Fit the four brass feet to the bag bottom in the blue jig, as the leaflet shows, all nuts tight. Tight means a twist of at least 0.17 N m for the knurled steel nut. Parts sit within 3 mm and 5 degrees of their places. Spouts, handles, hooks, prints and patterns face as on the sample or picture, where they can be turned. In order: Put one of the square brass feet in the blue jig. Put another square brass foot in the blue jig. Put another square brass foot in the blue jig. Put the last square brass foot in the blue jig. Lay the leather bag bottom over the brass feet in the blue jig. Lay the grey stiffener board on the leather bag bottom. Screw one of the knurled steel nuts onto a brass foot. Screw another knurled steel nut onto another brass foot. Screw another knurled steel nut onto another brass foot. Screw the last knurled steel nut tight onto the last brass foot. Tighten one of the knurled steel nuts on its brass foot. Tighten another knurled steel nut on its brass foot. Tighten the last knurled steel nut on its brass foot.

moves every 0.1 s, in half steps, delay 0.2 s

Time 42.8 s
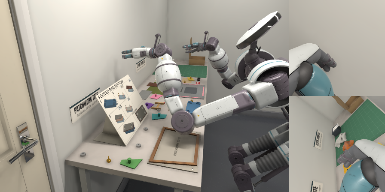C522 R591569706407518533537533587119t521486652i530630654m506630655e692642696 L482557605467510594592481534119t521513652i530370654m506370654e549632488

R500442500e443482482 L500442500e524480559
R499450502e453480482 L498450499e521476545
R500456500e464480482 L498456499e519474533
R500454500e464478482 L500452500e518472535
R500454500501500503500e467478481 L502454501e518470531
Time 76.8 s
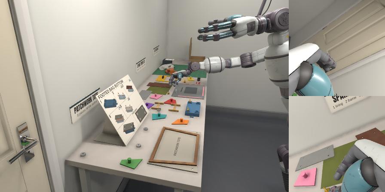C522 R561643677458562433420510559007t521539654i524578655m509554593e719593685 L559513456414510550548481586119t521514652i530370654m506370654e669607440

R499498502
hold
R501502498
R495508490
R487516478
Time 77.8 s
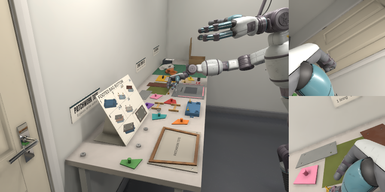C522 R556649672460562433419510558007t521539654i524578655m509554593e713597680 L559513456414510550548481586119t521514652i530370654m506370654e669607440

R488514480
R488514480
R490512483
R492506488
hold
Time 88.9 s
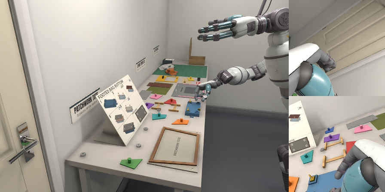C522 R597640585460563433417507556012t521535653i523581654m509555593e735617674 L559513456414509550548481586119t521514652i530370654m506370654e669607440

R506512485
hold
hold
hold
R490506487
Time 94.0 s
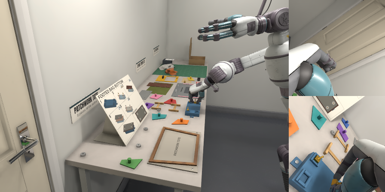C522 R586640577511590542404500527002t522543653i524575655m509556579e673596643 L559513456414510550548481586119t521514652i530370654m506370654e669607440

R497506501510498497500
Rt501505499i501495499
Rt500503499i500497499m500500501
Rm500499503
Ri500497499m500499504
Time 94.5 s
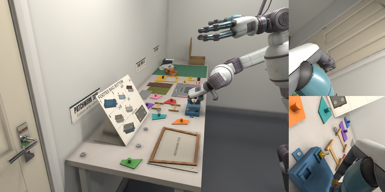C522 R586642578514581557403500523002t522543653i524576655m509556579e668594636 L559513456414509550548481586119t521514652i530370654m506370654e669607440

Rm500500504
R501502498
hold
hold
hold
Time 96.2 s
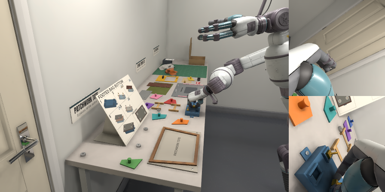C522 R585648578513581557403500523003t522542653i524576655m509555585e669596636 L559513456414509550548481586119t521514652i530370654m506370654e669607440

Rt500499500i500502500
R500502500t500499500
Rt500497500i499504500
Rt500496500i499506500
Ri499506500
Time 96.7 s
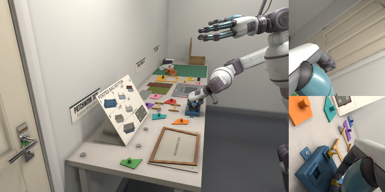C522 R586648577513581557403500523005t521541653i524577655m509555584e669596636 L559513456414509550548481586119t521514652i530370654m506370654e669607440

Ri499505500
hold
hold
hold
hold
R500498500
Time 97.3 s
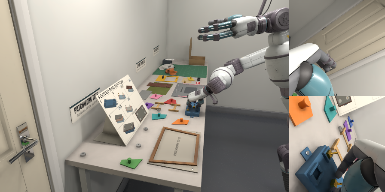C522 R586648577513581557403500523012t521537653i523583654m509555584e669596636 L559513456414509550548481586119t521514652i530370654m506370654e669607440

R498488495i500500501
R496474488t500499500i500498500m500500502
R496462483t500498500m500499504
R496460483497500501500m500498505
R498462493488504502500i500499500m500499505
R502468505477506504500
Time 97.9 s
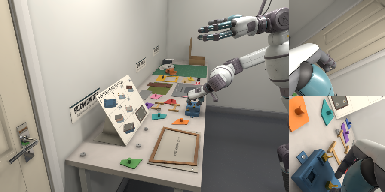C522 R585642575513581557403500523012t521536653i523582655m509554587e667594634 L559513456414509550548481586119t521514652i530370654m506370654e669607440

R508476523462508509500m499500503e536508557
R512484535452510513500m499501502e556518576
R514488540447512516500m500501502e568524583
R514492540445514515500m500501501
R513494537445514515500
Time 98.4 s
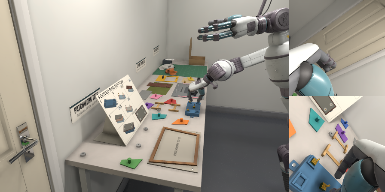C522 R586636578510595530404500529012t521535653i523582655m508554592e673595644 L559513456414509551548481585119t521514652i530370654m506370654e669607440

R513494537444512517500
R515498538446512517500
R514500540446512517500e600520569
R513500537445512519500e602518564
R514502536444512521500e607518557
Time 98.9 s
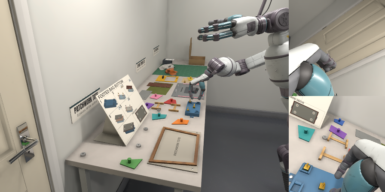C522 R589635585497598481408504539012t521535653i523582655m508554593e695603663 L559513456414509551548481585119t521514652i530370654m506370654e669607440

R517506534446512522500
R517510534446512522500
R515520534451512520500
R512528530461510517500
R506520517477506510500
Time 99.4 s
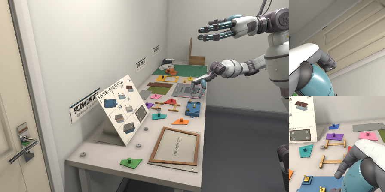C522 R592635592477576440411509545012t521535653i523582655m508554593e722608677 L559513456414509550548481586119t521514652i530370654m506370654e669607440

R502510505
hold
hold
R494510487i500499500
R489516474t500503500i500496500
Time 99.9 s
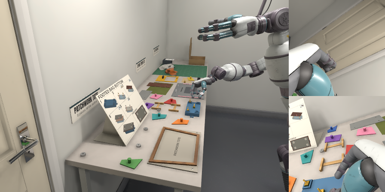C522 R593637595470565430412510547012t521535653i523582655m508554593e732611678 L559513456414509550548481586119t521514652i530370654m506370654e669607440

R484522464t501506499i501493499m500500499
R481524460t500499500i500499500m500500501e476526469
R482522463t500501501i500500501m500500501e479522472
R486518471t500507499i501493498m500500499
R491514475t500499500i500499500m500500499
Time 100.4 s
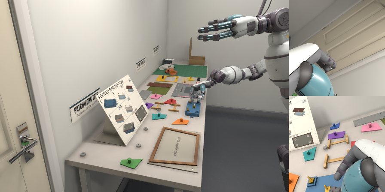C522 R590642587470565430412510547008t522538652i523578654m508554593e729616673 L559513456414510550548481586119t521514652i530370654m506370654e669607440

R492516477t500501500i500499500
R491512479t499497501i499504501m500500501
R490510481t500499501
R495508490
R500504496
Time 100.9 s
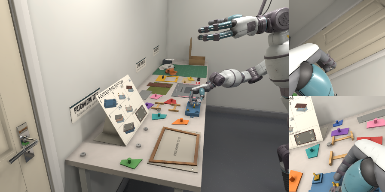C522 R587646581470565430412510547006t521539653i524576655m509554593e725620667 L559513456414509550548481586119t521514652i530370654m506370654e669607440

hold
hold
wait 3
R499498502
hold
hold
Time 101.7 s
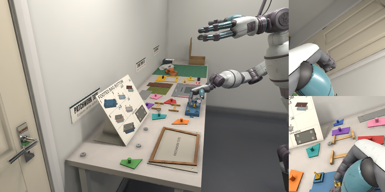C522 R587646580470565431412510547007t521538654i523577655m509554593e725621665 L559513456414509550548481586119t521514652i530370654m506370654e669607440

hold
Rt500503500i500499500
Rt500506499i500496500
Rt500506499
Rt500505500i501495500
Ri501495500
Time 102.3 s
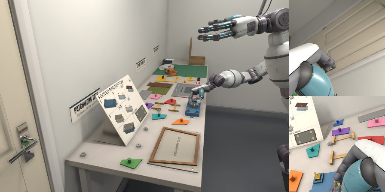C522 R587646580470565431412510547002t521542653i524575655m509554593e724621666 L559513456414509550548481586119t521514652i530370654m506370654e669607440

Rt500503500i501496500
Rt500504500i500495500
Rt500504500i500495500
Rt500501499i500499499
Rt500502499i500498499m500500497
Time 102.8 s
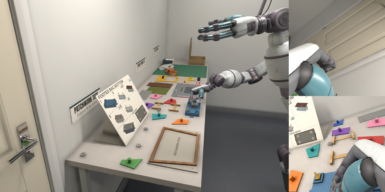C522 R587646580470565431412510547000t521547654i524569655m509554593e724621666 L559513456414509550548481586119t521514652i530370654m506370654e669607440

Rm500500496
Rt500504499i500497499m500500496
hold
hold
hold
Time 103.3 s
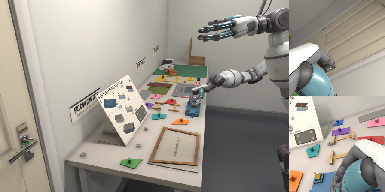C522 R587646580470565431412510547000t521547653i524569655m509554589e724621666 L559513456414509550548481586119t521514652i530370654m506370654e669607440

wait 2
R500490500
R500480500
R503472499
R507470492502504501500
R525472475502514501500
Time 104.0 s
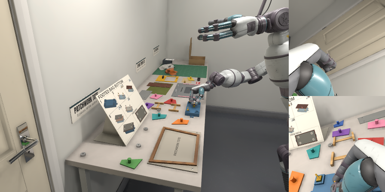C522 R587644580470565431412510547000t521548653i524569655m509554588e724621666 L559513456414509550548481586119t521514652i530370654m506370654e669607440

R540478460500520500500e518538464
R536496463500520500500e519538462
R523510475500514500500
R511516487
hold
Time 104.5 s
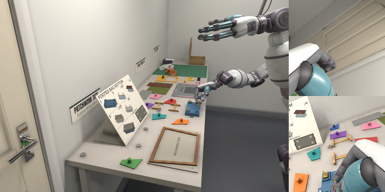C522 R593639574461566435419509558000t521548653i524569655m509554588e727626660 L559513456414509550548481586119t521514652i530370654m506370654e669607440

hold
hold
R492502486
R485504473
R478504463
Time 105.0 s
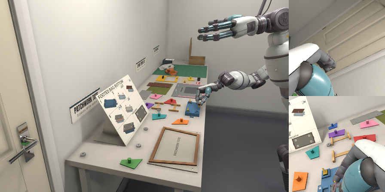C522 R594640573460566436420509559000t521548653i524569655m509554588e728629658 L559513456414509550548481586119t521514652i530370654m506370654e669607440

R478504463500502500500
R482506469
R488508476
R492508486
R497512497
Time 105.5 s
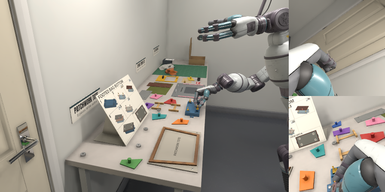C522 R589642564460566436420510560000t521548653i524569655m509554588e723632650 L559513456414510550548481586119t521514652i530370654m506370654e669607440

R499512502e500498504
R500512500
R500512500
R500514500
hold
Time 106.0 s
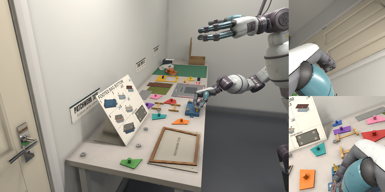C522 R588644563460566436420509560000t521548653i524569655m509554588e722633649 L559513456414509550548481586119t521514652i530370654m506370654e669607440

hold
hold
Rt501502500m500500499
Rt500501500i500499500
Rt500500499i500501500m500500501
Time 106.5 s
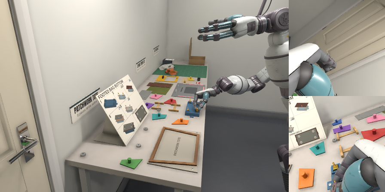C522 R588646563460566436420509560000t521548653i524569655m509554588e723633648 L559513456414509550548481586119t521514652i530370654m506370654e669607440

Rt500499500m500500501
Rt500499500i500501500
Rt500499500i500501500
Rt500497500i500503500
Rt500493500i499507500m500500501
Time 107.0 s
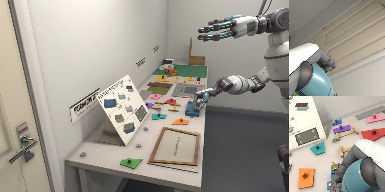C522 R588646563460566436420509560000t521546653i524570655m509554589e723633648 L559513456414509550548481586119t521514652i530370654m506370654e669607440

Rm500500503
hold
Rm500500502
Rm500500502
hold
hold
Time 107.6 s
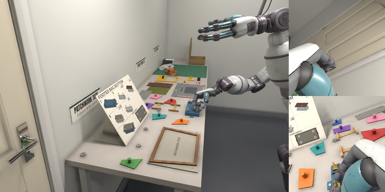C522 R588646563460566436420509560006t521539653i523577655m509554592e723633648 L559513456414509550548481586119t521514652i530370654m506370654e669607440

R502498501
R508492512
R515486523
R518480531
R518480537498504499500
R518484548498510499500e527492525
R518490563500518500500e534496522
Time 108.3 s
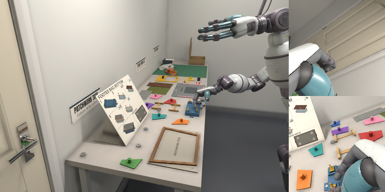C522 R590643567459566436421509560006t521539653i523577655m509554593e725632652 L559513456414509550548481586119t521514652i530370654m506370654e669607440

R518488585500524500500e542496525
R520490602500528500500e548492532
R520488613499526502500e550486537
R518488617499524502500e551482539
R520488618500524500500e549480539
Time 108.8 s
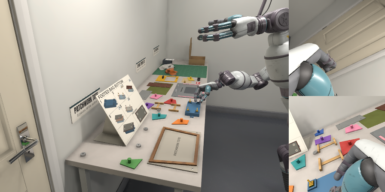C522 R595640586449565443432510572006t521539653i523577655m509554593e735630659 L559513456414509550548481586119t521514652i530370654m506370654e669607440

R520488618502524501500e546478537
R518490617502524501500e544478535
R518490617500524500500e543478532
R518490617500526500500e540478529
R520494618500526500500e539478526
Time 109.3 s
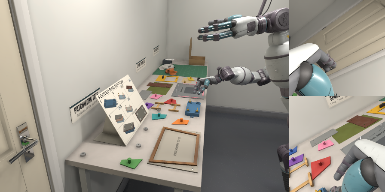C522 R599637617438564455449510585006t521539653i523577655m509554593e748625669 L559513456414509550548481586119t521514652i530370654m506370654e669607440

R518496617499526502500e538480524
R518496619502526501500e535482520
R518500617502526501500e530484516
R518500617500526500500e529486514
R518504617500526500500e526488510
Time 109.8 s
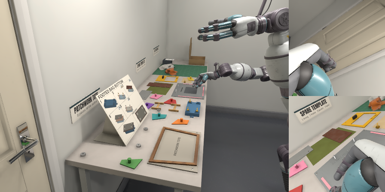C522 R604635649429563470469510594006t521539653i523577655m509554593e758619677 L559513456414509550548481586119t521514652i530370654m506370654e669607440

R518504617502526501500e520492508
R519508615502526501500e517494505
R517510614502526501500e514496503
R517510616502526501500e507496503
R518514617500526500500e504500501
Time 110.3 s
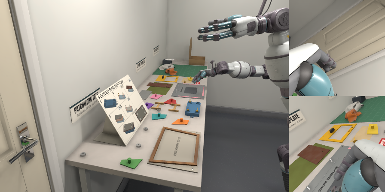C522 R608636680424563486491510599006t521539653i523577655m509554593e765615680 L559513456414510550548481586119t521514652i530370654m506370654e669607440

R517512616500526500500e498502499
R517510614502526501500e494502500
R517512614502526501500e489502500
R516514612502526501500e484502498
R511514597502524501500e478504496
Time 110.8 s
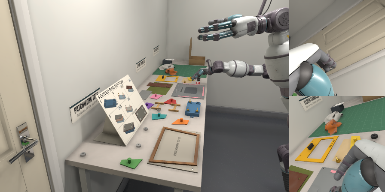C522 R612638711422562504513510599006t521539653i523577655m509554593e766614680 L559513456414509550548481586119t521514652i530370654m506370654e669607440

R510518579502522501500e477508493
R509522559500520500500e478510491
R507518543500516500500
R502512522
R500506506
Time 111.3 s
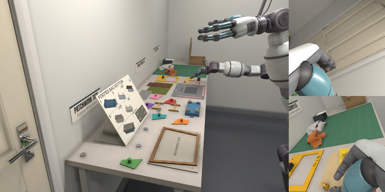C522 R616643736424562519532510594007t521539653i523577655m509554593e761615680 L559513456414510550548481586119t521514652i530370654m506370654e669607440

R500500500
hold
R497502501
R483510504
R468518509
R459524512502500501500
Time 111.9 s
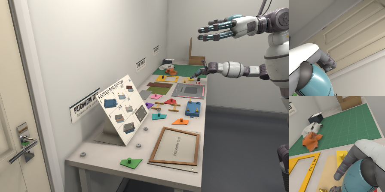C522 R616644739425562522535510593007t521539653i523577655m509554593e759616679 L559513456414509550548481586119t521514652i530370654m506370654e669607440

R458524514e454506491
R464522509e460504493
R470516510e464504492
R474516507e469504490
R476512508e471502491
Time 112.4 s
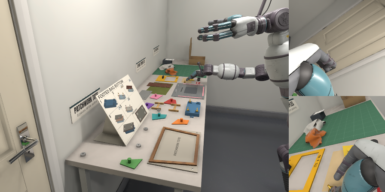C522 R606650742425562523535509593007t521539653i523577655m509554593e749618676 L559513456414510550548481586119t521514652i530370654m506370654e669607440

R486508503e483502495
Re494502498
hold
hold
hold
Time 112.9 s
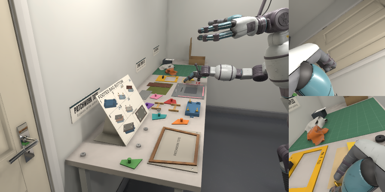C522 R602652743425562523535509593007t521539653i523577655m509554593e744619675 L559513456414510550548481586119t521514652i530370654m506370654e669607440

hold
Rt500503500i500496500
Rt501505500i501494500
Ri501494500
Rt500504500i501494500
Rt500504500i501494500
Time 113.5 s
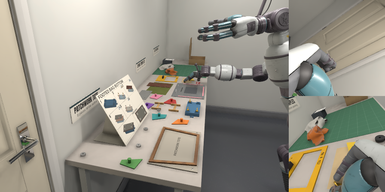C522 R602652743424561523535509593002t521542653i524574655m509554593e744619675 L559513456414509550548481586119t521514652i530370654m506370654e669607440

Rt500504500i501494500
Rt500504500
Rt500502499i500496498m500500499
Rm500500497
Ri500497499m500500496
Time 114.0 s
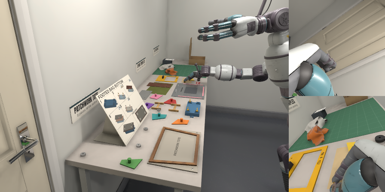C522 R602652743424561523535509593000t522546654i525567656m509554593e744619675 L559513456414509550548481586119t521514652i530370654m506370654e669607440

Rm500500496
hold
hold
hold
R499494502
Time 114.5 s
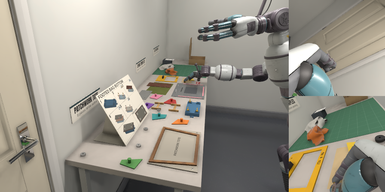C522 R602652743424561523535509593000t521545653i525567655m509554588e744619675 L559513456414509550548481586119t521514652i530370654m506370654e669607440

R500484500
R499474497
R499468491
R500462485e505490510
R501460481
R500468485
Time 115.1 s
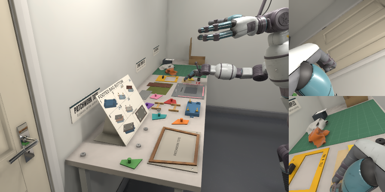C522 R602648743424561523535509593000t521545653i525567655m509554588e744618675 L559513456414509550548481586119t521514652i530370654m506370654e669607440

R499484491
hold
hold
hold
R500494483499492502500
